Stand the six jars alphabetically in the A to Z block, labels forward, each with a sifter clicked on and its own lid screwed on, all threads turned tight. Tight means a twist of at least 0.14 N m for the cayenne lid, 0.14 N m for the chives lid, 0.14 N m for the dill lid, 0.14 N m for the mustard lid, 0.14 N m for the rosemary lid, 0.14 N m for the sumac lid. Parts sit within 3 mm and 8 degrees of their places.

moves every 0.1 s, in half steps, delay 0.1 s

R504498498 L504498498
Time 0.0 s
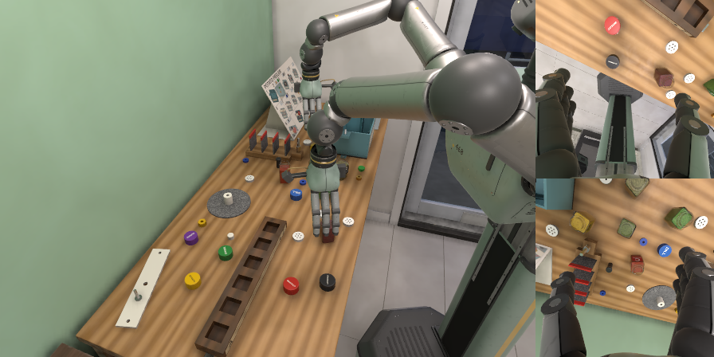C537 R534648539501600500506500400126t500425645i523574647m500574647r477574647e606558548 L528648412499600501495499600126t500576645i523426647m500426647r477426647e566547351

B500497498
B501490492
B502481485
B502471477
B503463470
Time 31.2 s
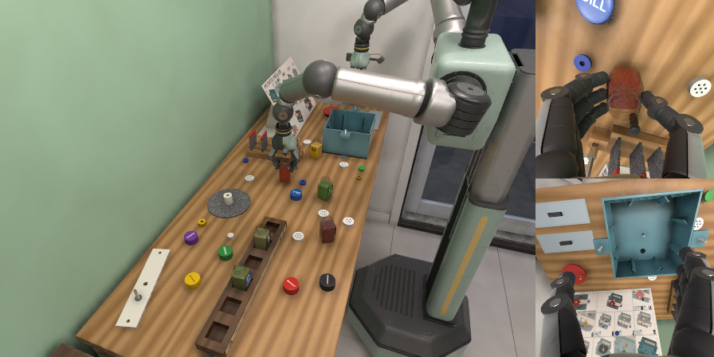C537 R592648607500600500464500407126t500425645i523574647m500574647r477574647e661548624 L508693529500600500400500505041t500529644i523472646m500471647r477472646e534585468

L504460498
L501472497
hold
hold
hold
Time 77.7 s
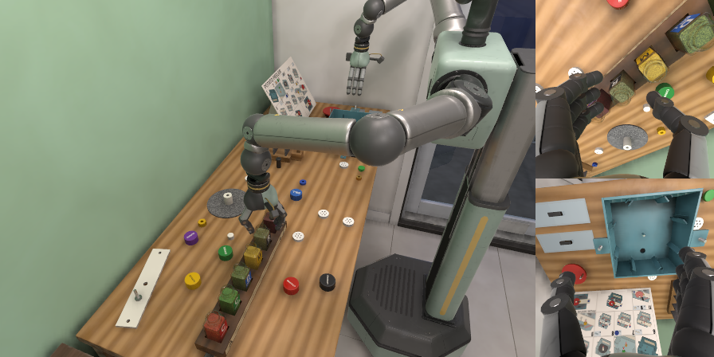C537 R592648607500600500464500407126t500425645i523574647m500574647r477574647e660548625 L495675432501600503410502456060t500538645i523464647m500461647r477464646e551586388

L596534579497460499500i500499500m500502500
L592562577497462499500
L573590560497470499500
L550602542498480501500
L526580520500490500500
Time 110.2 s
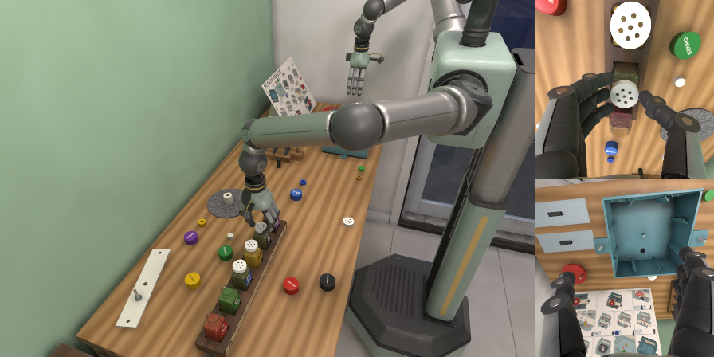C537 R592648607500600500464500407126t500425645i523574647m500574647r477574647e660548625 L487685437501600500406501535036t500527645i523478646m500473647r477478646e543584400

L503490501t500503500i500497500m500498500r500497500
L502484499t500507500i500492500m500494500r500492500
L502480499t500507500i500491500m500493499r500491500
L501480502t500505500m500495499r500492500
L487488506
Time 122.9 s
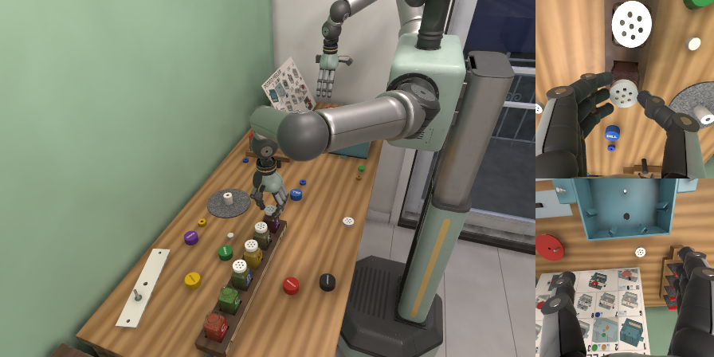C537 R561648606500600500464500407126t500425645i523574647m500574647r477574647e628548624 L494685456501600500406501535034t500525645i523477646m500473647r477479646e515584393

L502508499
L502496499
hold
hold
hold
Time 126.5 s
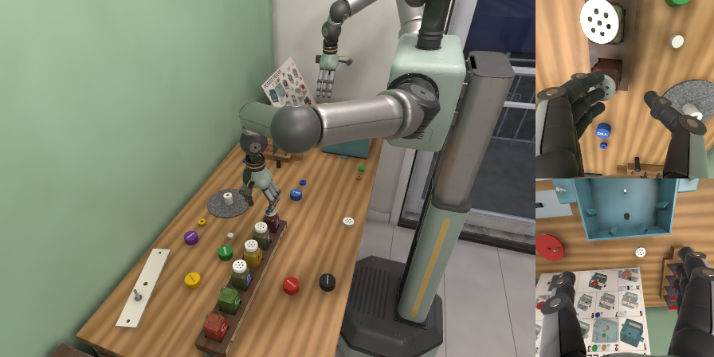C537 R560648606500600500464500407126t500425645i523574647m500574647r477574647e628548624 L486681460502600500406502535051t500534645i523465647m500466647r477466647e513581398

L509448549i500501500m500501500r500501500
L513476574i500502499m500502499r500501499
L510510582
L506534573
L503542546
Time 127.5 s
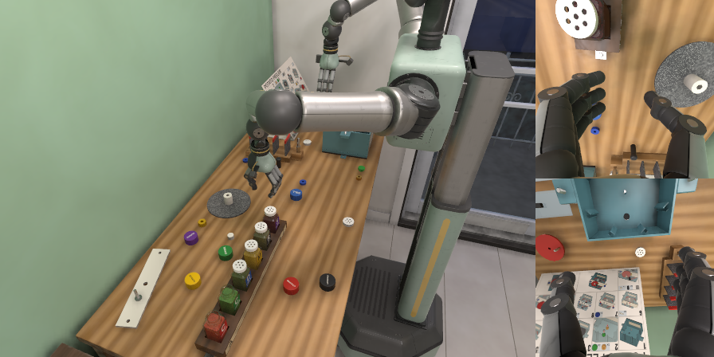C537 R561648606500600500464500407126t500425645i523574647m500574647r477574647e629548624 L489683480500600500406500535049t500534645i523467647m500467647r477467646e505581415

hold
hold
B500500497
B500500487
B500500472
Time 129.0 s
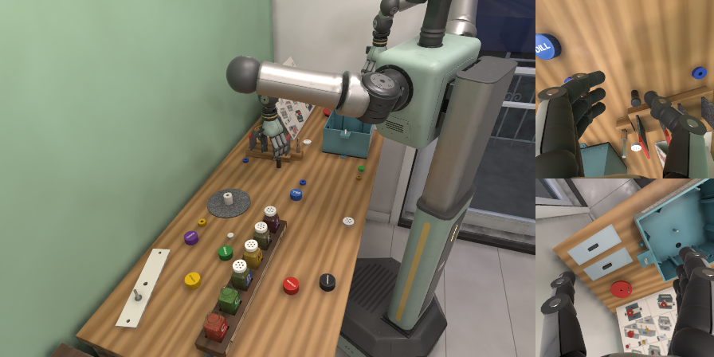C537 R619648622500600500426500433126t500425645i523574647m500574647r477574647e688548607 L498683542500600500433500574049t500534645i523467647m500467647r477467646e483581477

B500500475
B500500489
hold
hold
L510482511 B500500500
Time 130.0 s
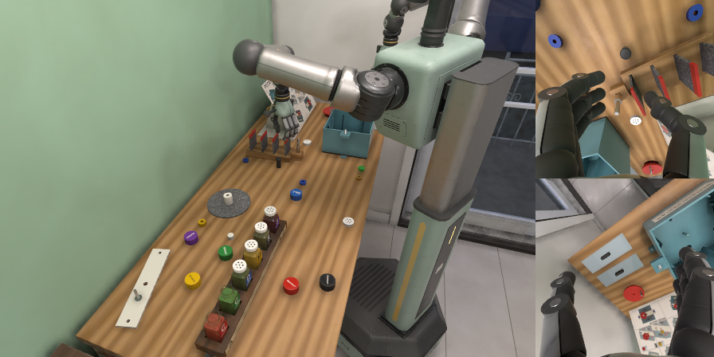C537 R625648622500600500423500437126t500425645i523574647m500574647r477574647e693547603 L513674566500600500436500577049t500534645i523467647m500467647r477467646e489577501

L570500599
L570500599
L572504598
L567512594502502499500
L553540574
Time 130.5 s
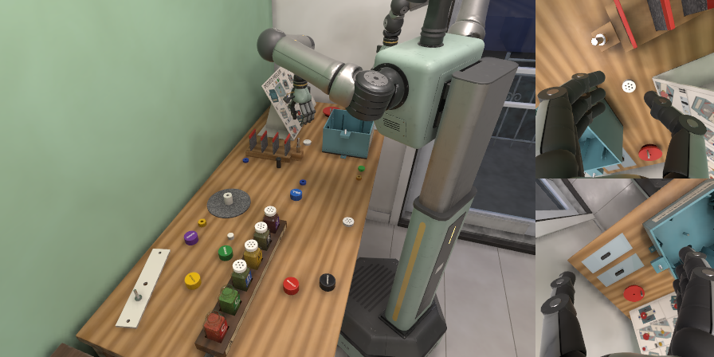C537 R625648622500600500423500437126t500425645i523574647m500574647r477574647e693548603 L530675591500600500436501577049t500534645i523467647m500467647r477467646e503578524

L537570551
L518594522
L504598504
L498578496
L498550496
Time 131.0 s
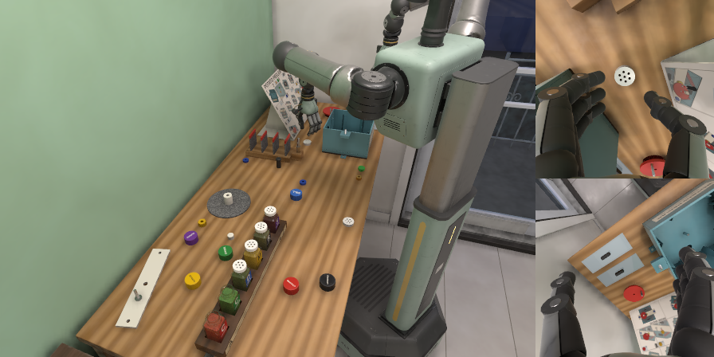C537 R625648622500600500423500437126t500425645i523574647m500574647r477574647e693547603 L537698601501600500437501577050t500534645i523467647m500467647r477467646e514594538

L500522496
L500504496501500502500
hold
hold
L501514497e508504507
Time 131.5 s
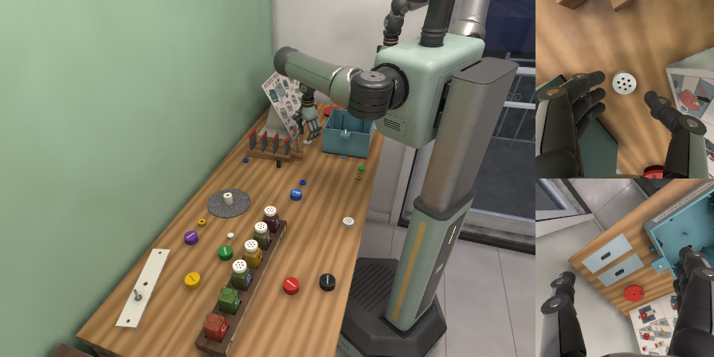C537 R626648622500600500423500437126t500425645i523574647m500574647r477574647e693548603 L537701601500600500437500577050t500534645i523467647m500467647r477467646e515596538

L501532497
L501538497
L500536496
L501522497
hold
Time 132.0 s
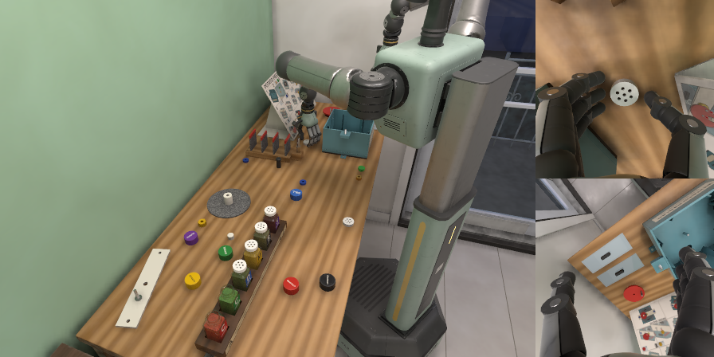C537 R625648622500600500423500437126t500425645i523574647m500574647r477574647e693548603 L537710601500600500437500577050t500534645i523467647m500467647r477467646e517601540

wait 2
Lt500496500i500504500m500504500r500503500
Lt500493500i500505500m500505500r500507500
Li500506500m500505500r500510500
Li500506500m500506500r500505500
Lt500495500i500506500m500505500r500505500
Lt500499500i500501500m500501500r500501500
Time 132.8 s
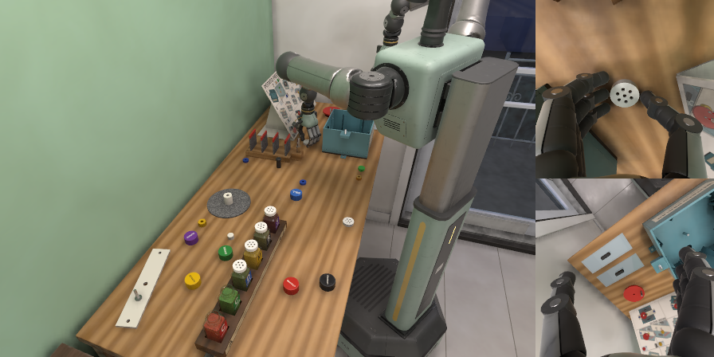C537 R625648622500600500423500437126t500425645i523574647m500574647r477574647e693548603 L537710601500600500437500577038t500529645i523474647m500473647r477475646e517601540

Lt500495499i500502499m500502499r500502500
Lr500502500
L498490496t500495499i500502499m500503499
L498476496m500504499
L496450496
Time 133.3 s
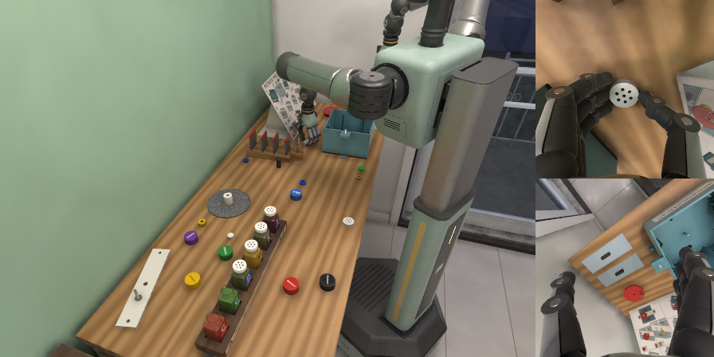C537 R625648622500600500423500437126t500425645i523574647m500574647r477574647e693548603 L537708601500600500437500577035t500526645i523477646m500473647r477477646e516599539

L488422490i500501500m500505499r500501499
L468402476
L442388460r500501500
L422392447
L409402439e447434426
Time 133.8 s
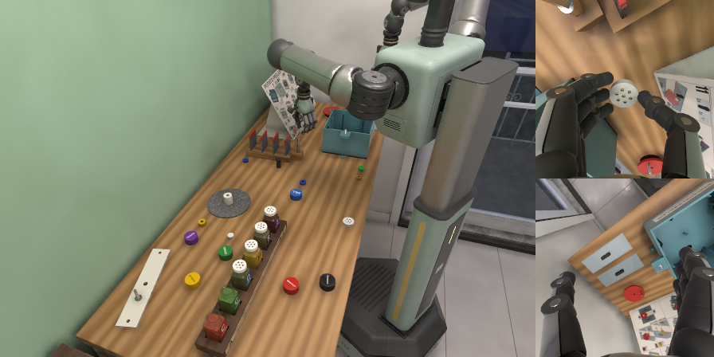C537 R626648622500600500423500437126t500425645i523574647m500574647r477574647e693548603 L528684595500600501437499577035t500526645i523477646m500474647r477479646e505583527

L402426435e453446425
L402456435
L403480437
L412496441
L427506449
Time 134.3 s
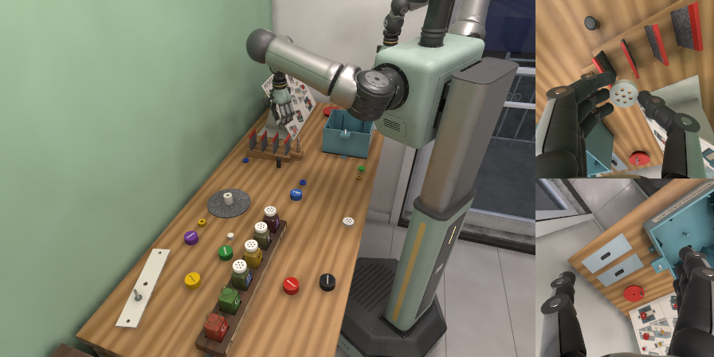C537 R625648622500600500423500437126t500425645i523574647m500574647r477574647e693548603 L502671578500600500437500577034t500526645i523478646m500474647r477479646e492575507

L451516464
L475516481
L492508493
hold
hold
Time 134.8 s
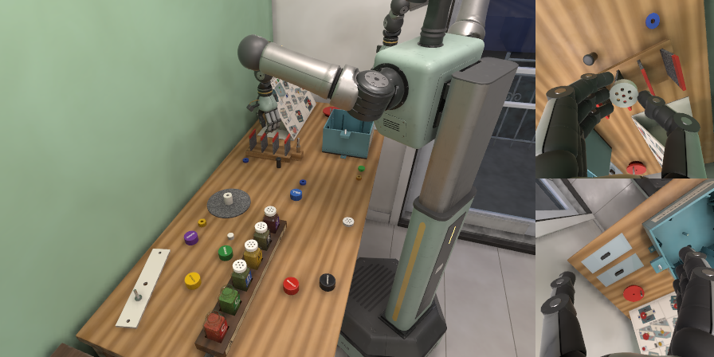C537 R625648622500600500423500437126t500425645i523574647m500574647r477574647e693548603 L492674572500600500437500577034t500526645i523478646m500474647r477479646e490576503

L501498497
B498502502
B491507511
B481513523
B471520536
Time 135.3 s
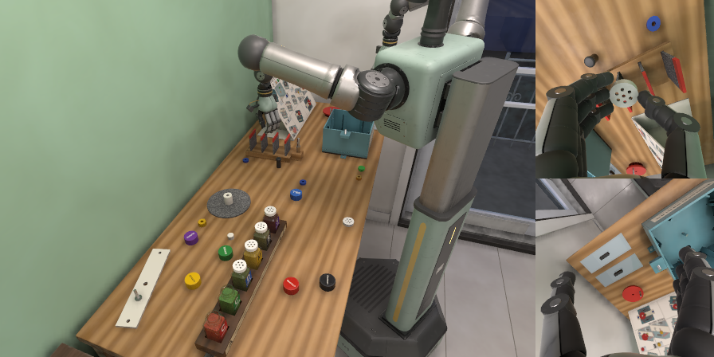C537 R624648621500600500423500436126t500425645i523574647m500574647r477574647e692548602 L491674570500600500436500577034t500526645i523478646m500474647r477479646e489576499

B462526546
B455530554
B450533560
B447534564
B447534564
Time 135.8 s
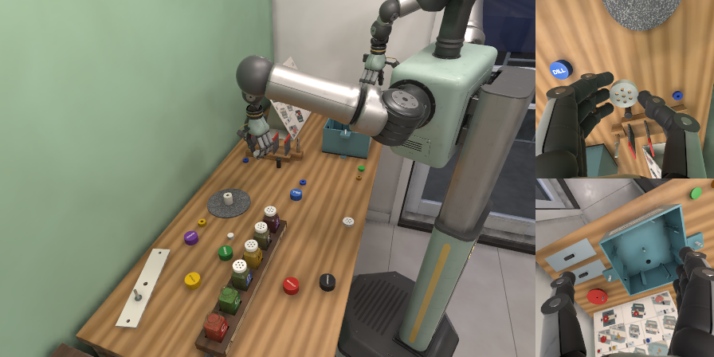C537 R601648588500600500438500421126t500425645i523574647m500574647r477574647e670548583 L482674511500600500421500562034t500526645i523478646m500474647r477479646e497576436

B448533563
B451532560
B455529555
B463525546
B472520535
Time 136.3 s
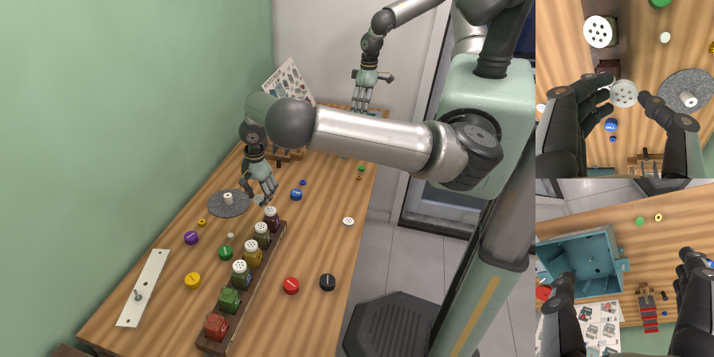C537 R586648549500600500457500409126t500425645i523574647m500574647r477574647e654547561 L487674447500600500410500543034t500526645i523478646m500474647r477479646e516576380

B481513523
B490506512
hold
hold
hold
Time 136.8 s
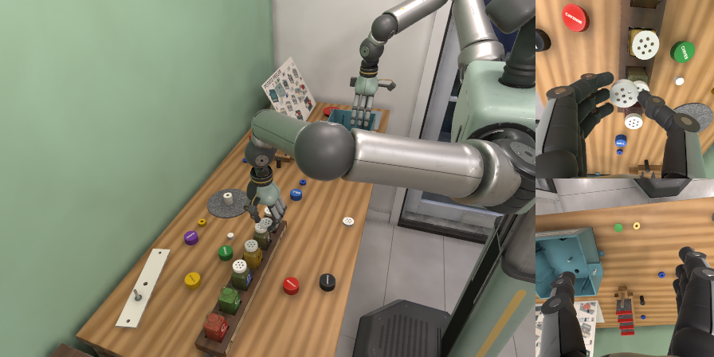C537 R583648539500600500463500407126t500425645i523574647m500574647r477574647e651548556 L491674432500600500407500537034t500526645i523478646m500474647r477479646e522576370

hold
hold
R504496494 L497482481
L486470469
L474468444
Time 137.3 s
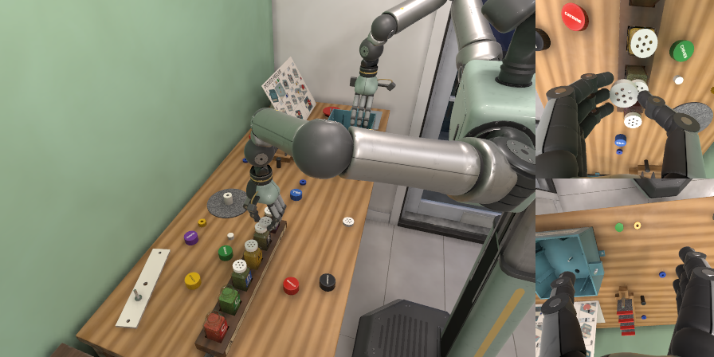C537 R583648539500600500463500407126t500425645i523574647m500574647r477574647e651548556 L490671429500600500407500537034t500526645i523478646m500474647r477479646e523575367

L463472418
L457482401500498500500
L455496393
L453506394500498500500e511504456
L451516395
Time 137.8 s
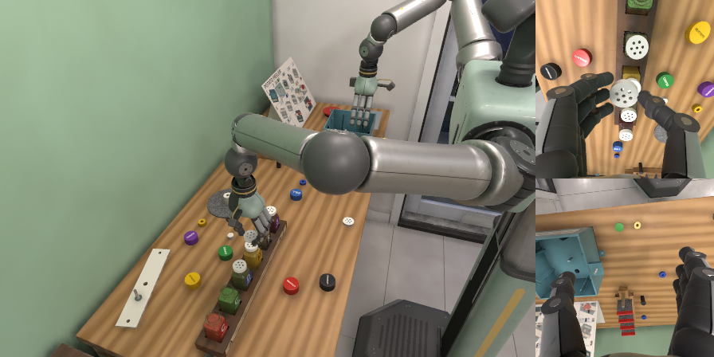C537 R583648539500600500463500407126t500425645i523574647m500574647r477574647e651548556 L478667406500600500407500536034t500526645i523478646m500474647r477479646e526574352

L455538402
L459560411
L471554434
L483538457501498502500
L495518482
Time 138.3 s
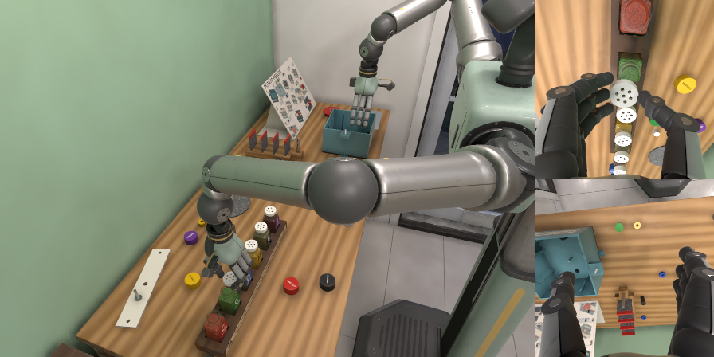C537 R583648539500600500463500407126t500425645i523574647m500574647r477574647e651548556 L467679383500600500407500536034t500526645i523478646m500474647r477479646e526581345

hold
L503498501
hold
hold
L499500503
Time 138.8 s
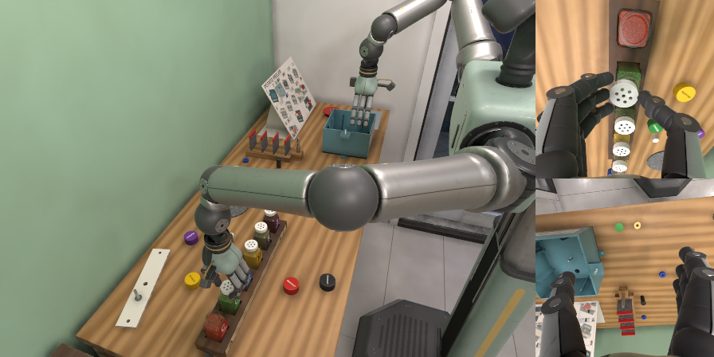C537 R583648539500600500463500407126t500425645i523574647m500574647r477574647e651548556 L467681381500600501406500535034t500526645i523478646m500474647r477479646e526582345

L498504505
L498504505
L497504504499500498500
L497504504
L501504502
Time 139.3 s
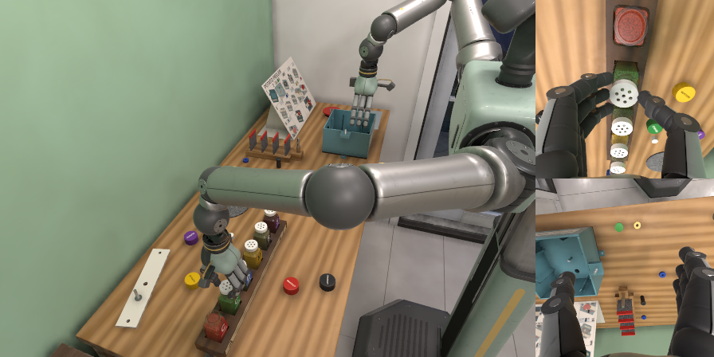C537 R583648539500600500463500407126t500425645i523574647m500574647r477574647e651548556 L465682382501600500406500535034t500526645i523478646m500474647r477479646e525583348

L502506499
L502508499
L502510499
L502508499
L503508501
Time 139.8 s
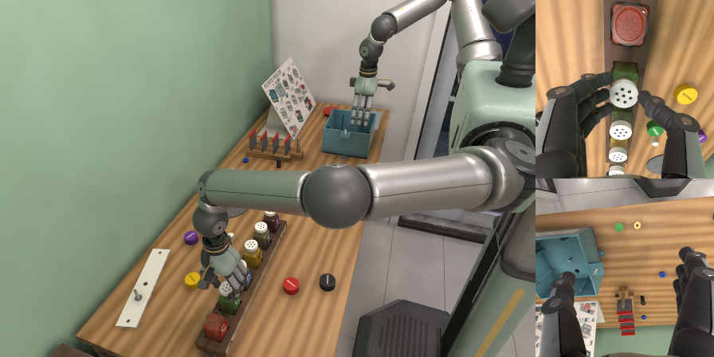C537 R583648539500600500463500407126t500425645i523574647m500574647r477574647e651548556 L465685383501600500406501535034t500526645i523478646m500474647r477479646e525584348

L503508501e496516502
L502498499e498502505
hold
hold
hold
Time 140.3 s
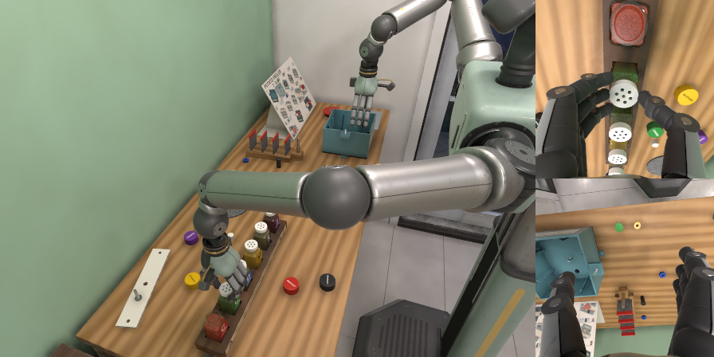C537 R583648539500600500463500407126t500425645i523574647m500574647r477574647e651548556 L465685383501600500406501535034t500526645i523478646m500474646r477479646e525584348

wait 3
L502500499t500499500m500502500
Lt500501500m500499500
Li500499500r500499500e498508501
Lt500501500m500499500
Lt500501500i500498500m500499500r500498500
L503496501t500502500i500497500m500498500r500497500e498510501
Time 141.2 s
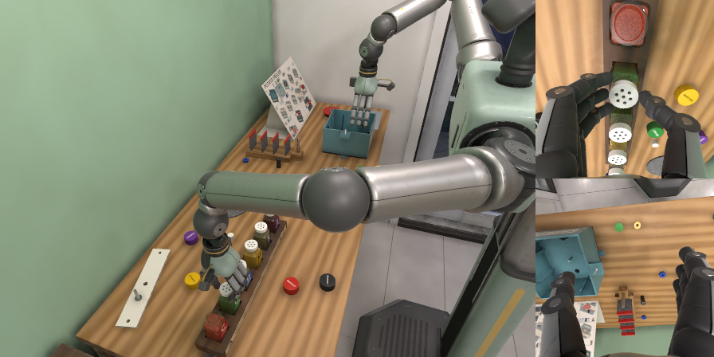C537 R583648539500600500463500407126t500425645i523574647m500574647r477574647e651548556 L465685383501600500406500535037t500527645i523477646m500472647r477478646e525585348

L503488501t500506500i500494500m500495500r500493500
L502482499t500507500i500492500m500494500r500490500
L502478499m500496500
L501478502t500504500i500495501m500499500
L487486506
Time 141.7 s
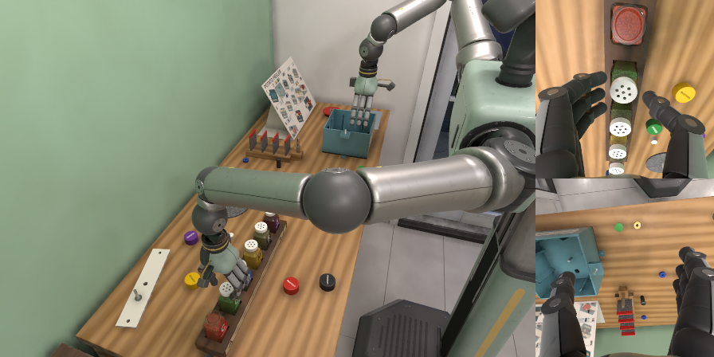C537 R583648539500600500463500407126t500425645i523574647m500574647r477574647e651548556 L465681383500600500406500535049t500533645i523469646m500467647r477468646e525584347

L476494510
L470498511
L472500512
L486506507
L498514501
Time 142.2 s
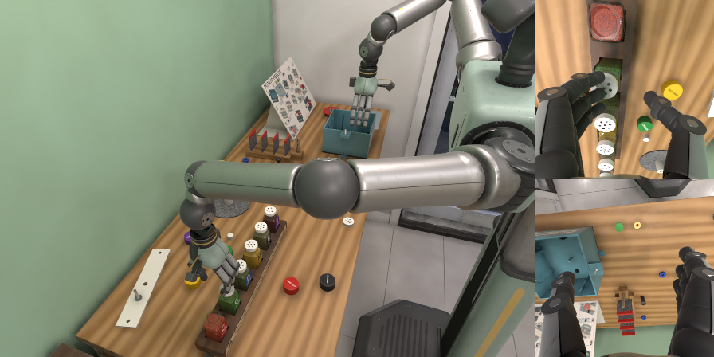C537 R583648539500600500463500407126t500425645i523574647m500574647r477574647e651548556 L458682386501600500406501535049t500534645i523467647m500467647r477467646e522586356

L501520497501500502500
L502522499
L502528499
L501532497m500499501
hold
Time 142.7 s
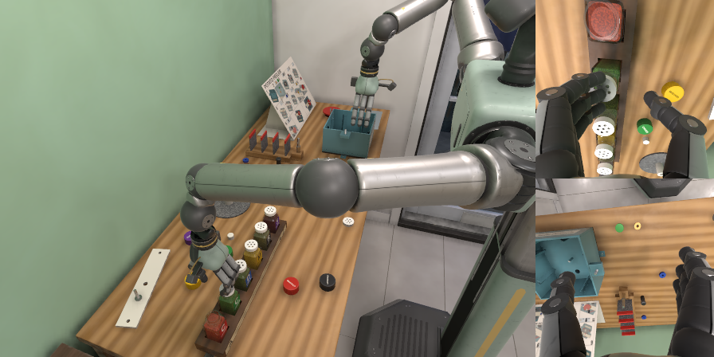C537 R584648539500600500463500407126t500425645i523574647m500574647r477574647e651548556 L459683386501600500406501535048t500534645i523468645m500468645r477467646e521588358

L499528498m500498502
Li500498502
Lm500498503
hold
Lm500497503
L500518496i500498502m500497503
L500502496i500498503
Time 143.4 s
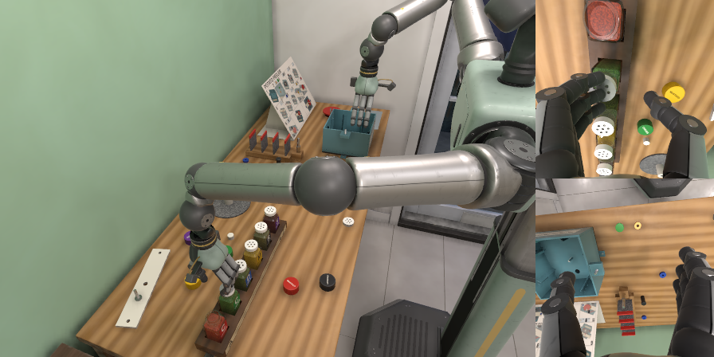C537 R584648539500600500463500407126t500425645i523574647m500574647r477574647e651548556 L458683386502600499406502535049t500534645i523467646m500468645r477467646e521588359

L506480499m500497503
L517456507
L539448525i500501499m500501499
L567466545m500502498
L587488561m500502498e510484479
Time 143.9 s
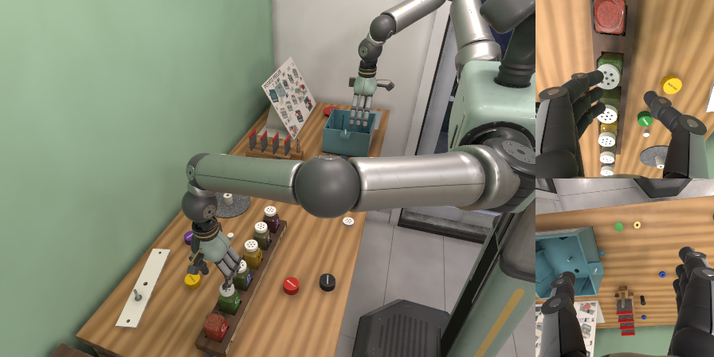C537 R583648539500600500463500407126t500425645i523574647m500574647r477574647e652548556 L463675390500600500406500535051t500534645i523466648m500466648r477467646e524582351

L595498573i500501499
L599502576
L600500577
L601500577500500500500e494492523
L600498575e494478537
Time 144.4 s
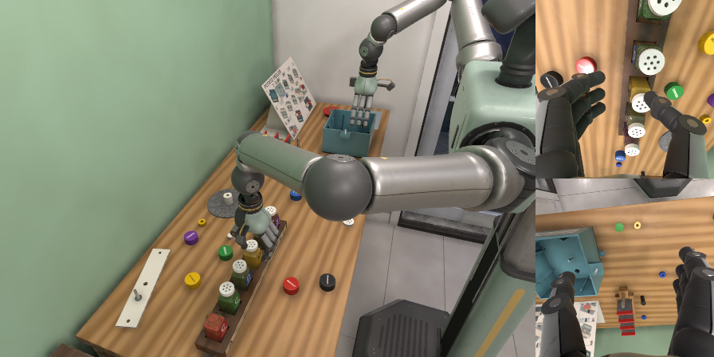C537 R583648539500600500463500407126t500425645i523574647m500574647r477574647e651548556 L487675408500600500406500535050t500534645i523467647m500467647r477467646e525580349

L600498575e492478547
L602500574
L601500577
L599500576
L601500577
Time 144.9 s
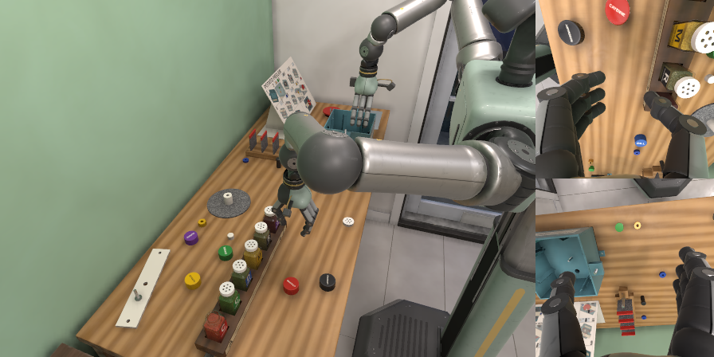C537 R583648539500600500463500407126t500425645i523574647m500574647r477574647e651548556 L517675432499600500406499535050t500534645i523467647m500467646r477467646e522577366

L600502575e496498589
L600522575e499508599
L600550573
L597576572
L591596570
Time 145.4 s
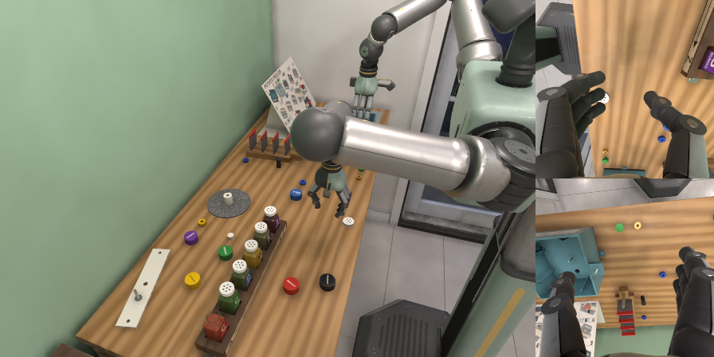C537 R583648539500600500463500407126t500425645i523574647m500574647r477574647e651548556 L545683453500600500406500535050t500534645i523467647m500467646r477467646e522583394

L578592557
L555566537
L529534517
L513512504
hold
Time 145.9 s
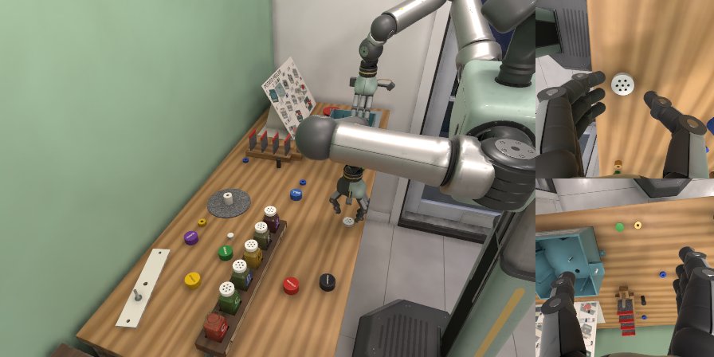C537 R583648540500600500463500407126t500425645i523574647m500574647r477574647e651548556 L560701465500600500406500535050t500534645i523467647m500467646r477467646e526596410

hold
hold
L502516499
L503534501
L503542501
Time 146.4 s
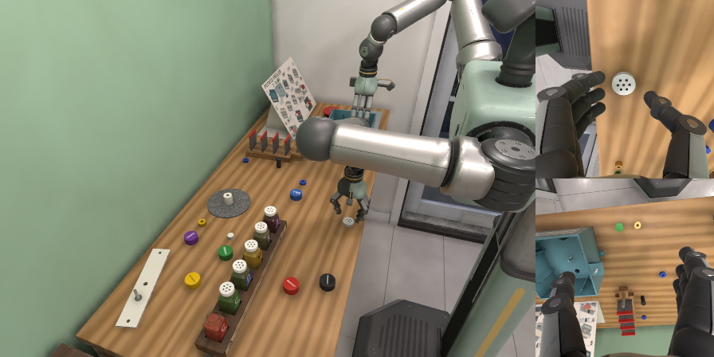C537 R583648539500600500463500407126t500425645i523574647m500574647r477574647e651548556 L560702465500600500406500535050t500534645i523467647m500467646r477467646e526597410

L502538499e505520515
L502522499e504510507
hold
hold
hold
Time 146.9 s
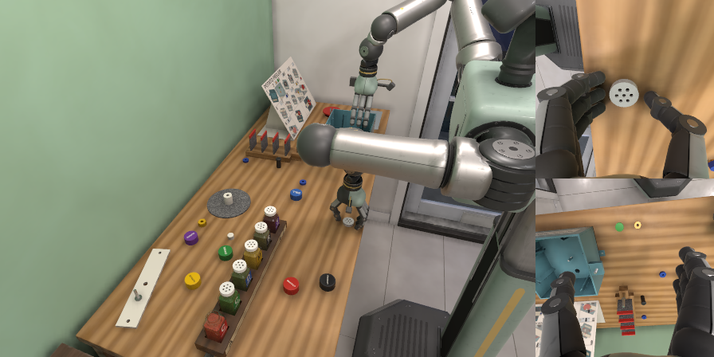C537 R583648539500600500463500407126t500425645i523574647m500574647r477574647e651548556 L560710466500600500406500535050t500534645i523467647m500467646r477467646e527601412

Lt500498500i500502500m500501500r500501500
Lt500495500i500505500m500505500r500505500
Lt500492500i500508500m500508500r500508500
Lt500495500i500505500m500506500r500505500
Lt500495500i500505500m500505500r500504500
Lt500495500i500504500m500505500r500504500
